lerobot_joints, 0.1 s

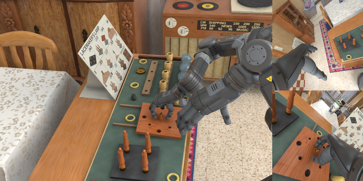R joints 46 48 -66 121 19 -87 80, 445 -202 51, 8 -2 -100, 96 -26 9, 36, tips 15 21 124, 24 72 125, 6 72 126, -10 40 66, -21 39 59. L joints 115 59 -67 117 90 -104 57, 379 245 432, 0 0 -100, -100 0 0, 96, tips 15 12 123, 21 -106 124, 4 -106 125, -13 -107 122, -28 -104 102. Torso joints 367. Base. Camera 545 818 994, 0 -79 -61, -100 4 -6
{"right_j1.pos": 46.1, "right_j2.pos": 48.1, "right_j3.pos": -66.3, "right_j4.pos": 121.2, "right_j5.pos": 19.0, "right_j6.pos": -87.4, "right_j7.pos": 80.2, "right_grip.pos": 38, "right_thumb_x.pos": 15.1, "right_thumb_y.pos": 21.0, "right_thumb_z.pos": 124.0, "right_index_x.pos": 24.0, "right_index_y.pos": 72.0, "right_index_z.pos": 125.0, "right_middle_x.pos": 6.0, "right_middle_y.pos": 72.1, "right_middle_z.pos": 125.5, "right_ring_x.pos": -10.1, "right_ring_y.pos": 39.8, "right_ring_z.pos": 65.9, "right_little_x.pos": -21.4, "right_little_y.pos": 39.4, "right_little_z.pos": 59.4, "left_j1.pos": 114.7, "left_j2.pos": 58.9, "left_j3.pos": -66.6, "left_j4.pos": 116.9, "left_j5.pos": 89.8, "left_j6.pos": -104.1, "left_j7.pos": 56.7, "left_grip.pos": 100, "left_thumb_x.pos": 15.1, "left_thumb_y.pos": 12.0, "left_thumb_z.pos": 123.1, "left_index_x.pos": 21.1, "left_index_y.pos": -105.7, "left_index_z.pos": 124.2, "left_middle_x.pos": 4.0, "left_middle_y.pos": -106.2, "left_middle_z.pos": 125.3, "left_ring_x.pos": -12.5, "left_ring_y.pos": -106.9, "left_ring_z.pos": 121.5, "left_little_x.pos": -28.1, "left_little_y.pos": -104.4, "left_little_z.pos": 102.2, "t1.pos": 366.7, "forward.pos": 0.0, "left.pos": 0.0, "turn_left.pos": 0.0}

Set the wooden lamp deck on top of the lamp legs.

{"right_j1.pos": 46.0, "right_j2.pos": 48.0, "right_j3.pos": -66.4, "right_j4.pos": 121.1, "right_j5.pos": 18.7, "right_j6.pos": -87.2, "right_j7.pos": 80.3, "right_grip.pos": 38, "right_thumb_x.pos": 15.2, "right_thumb_y.pos": 21.1, "right_thumb_z.pos": 124.1, "right_index_x.pos": 23.8, "right_index_y.pos": 71.6, "right_index_z.pos": 125.0, "right_middle_x.pos": 6.0, "right_middle_y.pos": 72.2, "right_middle_z.pos": 125.5, "right_ring_x.pos": -10.1, "right_ring_y.pos": 39.9, "right_ring_z.pos": 65.4, "right_little_x.pos": -20.8, "right_little_y.pos": 38.7, "right_little_z.pos": 58.8, "left_j1.pos": 114.7, "left_j2.pos": 58.9, "left_j3.pos": -66.6, "left_j4.pos": 116.9, "left_j5.pos": 89.8, "left_j6.pos": -104.1, "left_j7.pos": 56.7, "left_grip.pos": 100, "left_thumb_x.pos": 15.1, "left_thumb_y.pos": 12.0, "left_thumb_z.pos": 123.1, "left_index_x.pos": 21.1, "left_index_y.pos": -105.7, "left_index_z.pos": 124.2, "left_middle_x.pos": 4.0, "left_middle_y.pos": -106.2, "left_middle_z.pos": 125.3, "left_ring_x.pos": -12.5, "left_ring_y.pos": -106.9, "left_ring_z.pos": 121.5, "left_little_x.pos": -28.1, "left_little_y.pos": -104.4, "left_little_z.pos": 102.2, "t1.pos": 366.7, "forward.pos": 0.0, "left.pos": -0.1, "turn_left.pos": 0.0}
